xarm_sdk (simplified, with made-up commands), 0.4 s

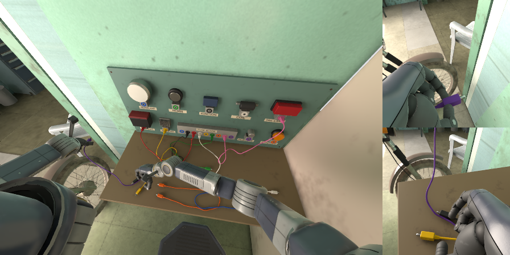R 305 291 54, -45 29 -85, 56 83 -1, 25, tips 17 19 106, 16 75 108, 7 43 74, -10 40 66, -21 39 59. L 419 581 177, 52 -9 -85, 0 -99 10, 3, tips 19 -33 108, 18 -56 110, 7 -46 62, -10 -44 55, -22 -42 50. Base. Camera 110 15 758, 64 9 -76, 15 -99 0
right.set_servo_cartesian([305.4, 291.0, 54.3, -179.5, -32.3, 145.8])
right.set_gripper_position(222)
right.move_thumb(16.6, 19.1, 106.3)
right.move_index(16.3, 74.8, 107.8)
right.move_middle(6.5, 43.5, 74.1)
right.move_ring(-9.6, 40.2, 65.7)
right.move_little(-21.4, 39.4, 59.1)
left.set_servo_cartesian([419.0, 580.8, 177.4, 173.2, -30.9, 3.4])
left.set_gripper_position(25)
left.move_thumb(18.5, -33.0, 107.6)
left.move_index(18.3, -56.0, 109.6)
left.move_middle(6.6, -45.7, 61.8)
left.move_ring(-9.9, -43.8, 55.3)
left.move_little(-22.1, -41.6, 50.4)
base.move(0.0, 0.0, 0.0)

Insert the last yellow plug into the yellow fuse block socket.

right.set_servo_cartesian([306.8, 299.3, 28.6, -181.5, -30.9, 149.2])
right.set_gripper_position(221)
right.move_thumb(16.7, 19.1, 106.3)
right.move_index(16.0, 75.0, 107.7)
right.move_middle(6.5, 43.5, 74.2)
right.move_ring(-9.7, 40.1, 65.2)
right.move_little(-20.6, 39.5, 59.3)
left.set_servo_cartesian([418.9, 580.6, 177.6, 173.2, -30.9, 3.4])
left.set_gripper_position(0)
left.move_thumb(19.6, -50.0, 97.6)
left.move_index(22.4, -38.6, 97.6)
left.move_middle(6.6, -45.7, 61.9)
left.move_ring(-10.0, -44.1, 54.7)
left.move_little(-22.0, -41.9, 50.1)
base.move(0.0, 0.2, 0.0)
